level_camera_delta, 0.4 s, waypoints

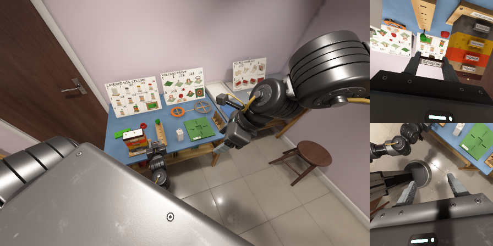R 120 357 224, -30 94 13, 39 0 92, 74. L -193 694 421, -28 37 88, -95 0 -30, 49. Base. Head 28 50. Camera 840, 0 77 64, 100 0 0

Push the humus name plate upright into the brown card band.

R500500500 L534535530450499484499 B500500500
